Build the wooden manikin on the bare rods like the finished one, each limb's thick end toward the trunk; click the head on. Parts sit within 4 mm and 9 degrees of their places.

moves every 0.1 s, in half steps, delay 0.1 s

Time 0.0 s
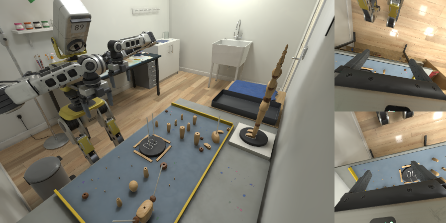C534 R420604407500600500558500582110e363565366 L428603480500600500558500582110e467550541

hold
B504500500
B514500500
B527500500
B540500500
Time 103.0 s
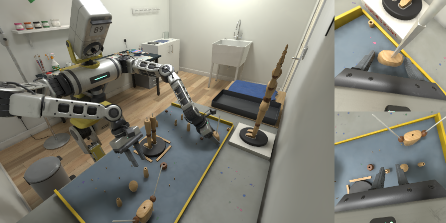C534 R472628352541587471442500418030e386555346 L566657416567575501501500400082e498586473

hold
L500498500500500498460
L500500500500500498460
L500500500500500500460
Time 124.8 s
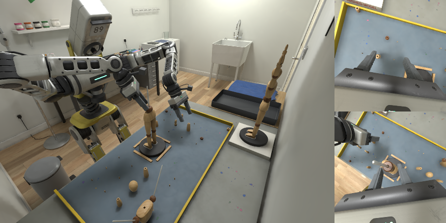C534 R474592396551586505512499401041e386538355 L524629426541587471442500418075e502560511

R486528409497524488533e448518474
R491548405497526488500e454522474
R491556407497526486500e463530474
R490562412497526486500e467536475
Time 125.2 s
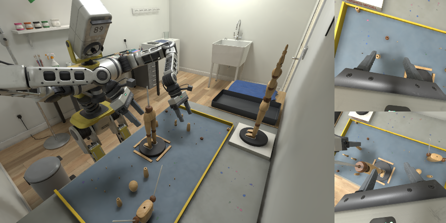C534 R471601376559581493493496400074e376543349 L524628426541587471442500418075e502560511

R491564414497526486500e473542476
R491564416497526486500e474562469
R489564416497526486500
R489566416497526486500e475568475
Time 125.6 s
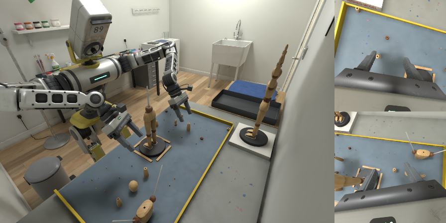C534 R469616357564574479473496404074e370555343 L524629426541587471442500418075e502560511

R491566416497526486500e481570480
R491566414497528486500
R489564416497526486500
R489560424497524486500
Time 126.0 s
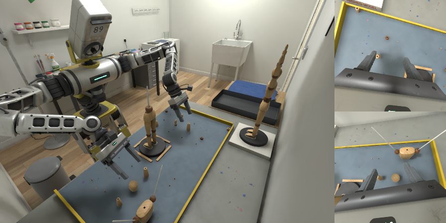C534 R467630339565567465454498411074e366569339 L524629426541587471442500418075e502560511

R489552433497522488500
R493538448498516492500
R496526468499510494500
R499512486
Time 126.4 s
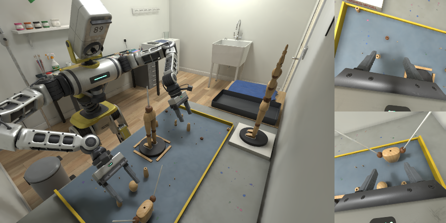C534 R465639327565562456443500418074e365576339 L524628426541587471442500418075e502560511

hold
R500500500
R500500500
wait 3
R512510491e516498500
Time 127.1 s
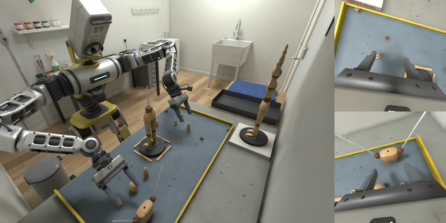C534 R465640327565562455443500418074e365577339 L524628426541587471442500418075e502560511

R524522482e531500501
R537536474500502500500
R546542468
R546542468
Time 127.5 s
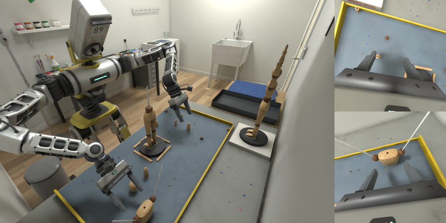C534 R471646322564562455442500418074e374579339 L524629426541587471442500418075e502560511

R542538471
R534532477
R525524484
R512512491
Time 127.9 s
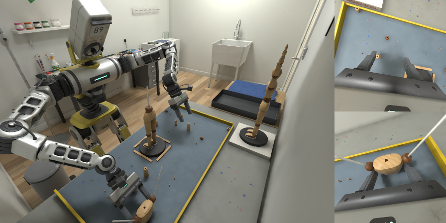C534 R480654316564562455442500418074e383584340 L524628426541587471442500418075e502560511

hold
hold
R500500500498500500460
R500500500498500500460e504494501
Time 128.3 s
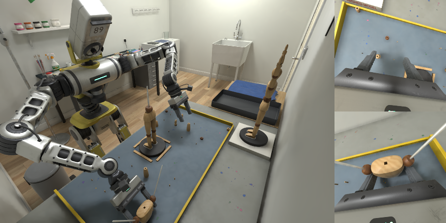C534 R481654315564562455442500418074e383584341 L524628426541587471442500418075e502560511

R500500502500500500460
R500500500500500500490
R500500500500500500490
R500500500500500500490
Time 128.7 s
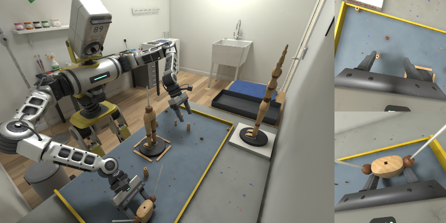C534 R481655316564562454442500418061e384583341 L524629426541587471442500418075e502560511

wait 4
R500482500
R500462500
R500440502
R500428506e489452499
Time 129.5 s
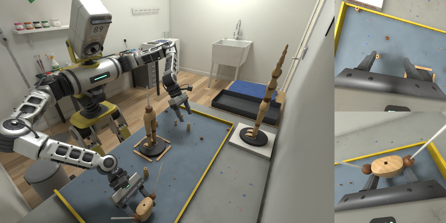C534 R481647316564562454442500418061e382579340 L524629426541587471442500418075e502560511

R500418527
R501416547
R503418561
R504420567e498454507
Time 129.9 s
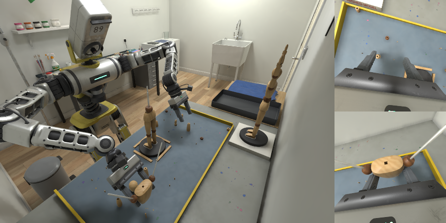C534 R481629325564562454442500418061e379569340 L524629426541587471442500418075e502560511

R503422571e502450510
R503422571
R505422571
R505422569
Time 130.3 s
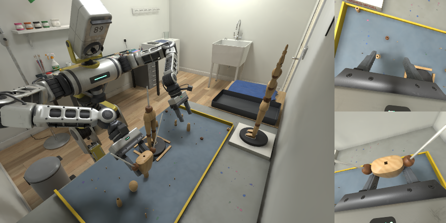C534 R482612340564562454442500418061e381559343 L524628426541587471442500418075e502560511

R503422569e515452519
R503422571e516448523
R505422571e521452526
R505422571e521454528
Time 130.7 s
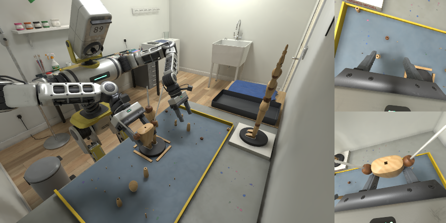C534 R483595356564562454442500418061e385549348 L524629426541587471442500418075e502560511

R504424573e522452532
R502426576e523452535
R503430578e524454539
R504434581e528456545
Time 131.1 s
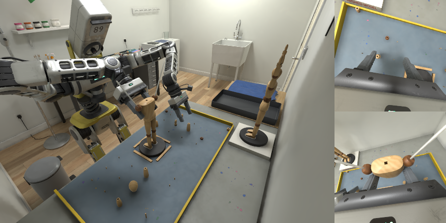C534 R483578373564562454442500418061e390539355 L524629426541587471442500418075e502560511

R505440585e530456548
R505448587e533460551
R505460585e531466552
R503470580e529472551
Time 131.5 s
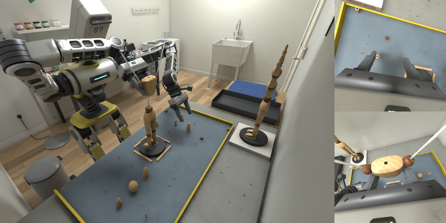C534 R484567392564562454442499418061e397530367 L524629426541587471442500418075e502560511

R503480561e522480540
R502490541
R500496518
hold
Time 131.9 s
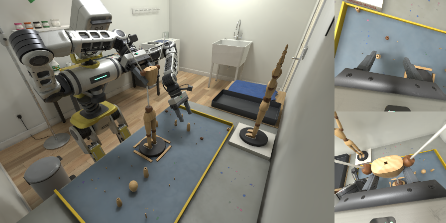C534 R485564401564562454442500418061e401527373 L524629426541587471442500418075e502560511

R500500500
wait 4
R498500499
R493500498
R489500499
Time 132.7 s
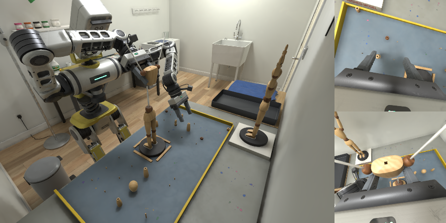C534 R484564401564562454442500418061e400527373 L524629426541587471442500418075e502560511

R489500499
R489500499
R489502497
R489502497500498502500
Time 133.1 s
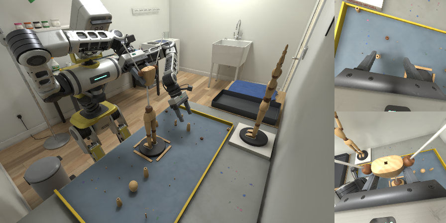C534 R482565401564562454442500418061e399527372 L524629426541587471442500418075e502560511

R491502498
R492504500498500500500
R494506500
R498508499500500500500
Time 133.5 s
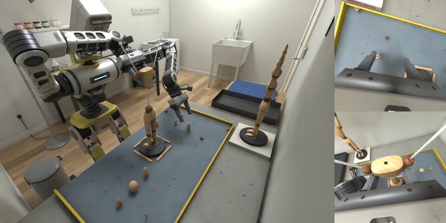C534 R480566401564562454443499418061e398527371 L524629426541587471442500418075e502560511

R500510498
R500510500
R500510500
R500508500
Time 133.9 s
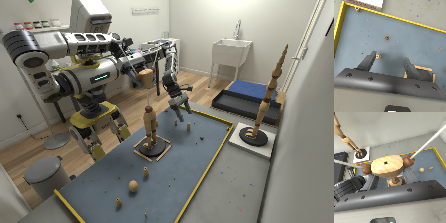C534 R480568400564562455443499418061e398527370 L524629426541587471442500418075e502560511

hold
hold
hold
R500514500500500500508
R500532500
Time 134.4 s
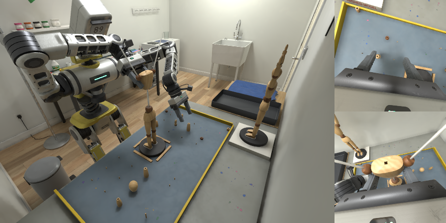C534 R480569400564562455443499418061e399528370 L524628426541587471442500418075e502560511

R500552500
R500566500
R498570500e520516499
R499566502e521514501
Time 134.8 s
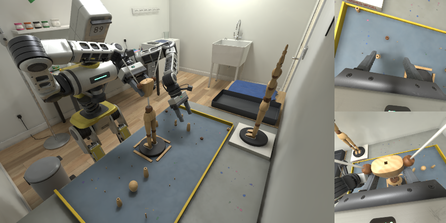C534 R480581400564562455443499418061e403532369 L524629426541587471442500418075e502560511

R499550502e519514501
R500534500e512510499
R500516500
hold
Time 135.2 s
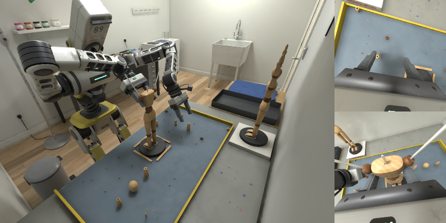C534 R480591400564562455443499418061e406534369 L524628426541587471442500418075e502560511

hold
R500500500500500500510
R500500500500500500508
hold
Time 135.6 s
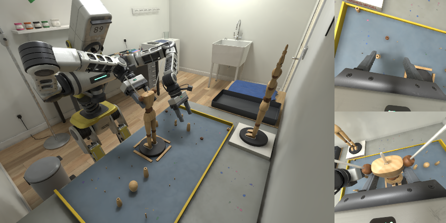C534 R480591400564562455443499418070e406534369 L524629426541587471442500418075e502560511

hold
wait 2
R489490507 L517506504497500497497
R475478516 L537514507497500495500
R463466524 L561524514494500491497
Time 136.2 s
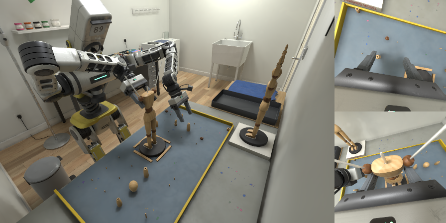C534 R478590401564562455443499418069e404532370 L526630426542586470442500418072e502561512

R452470524500496502500 L579530518491500488500
R451508502502486510500 L592536521490500486497
R456552474506476515500 L597536519490500484500
R464578455506472517500e450550424 L599538519490500484497e504530507
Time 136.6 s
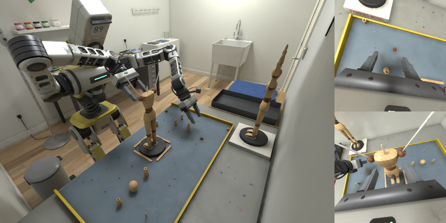C534 R468588404564565460449497414069e397533363 L544636430549579465442500418066e503569516

R472584453507470519500e445558429 L598538521490500484500e506530500
R482584453507470519500e447564435 L598536523488500484497e503534495
R492582451507470519500e451566444 L598536521488500484500
R504580450507470519500e458562457 L591534517490502486497
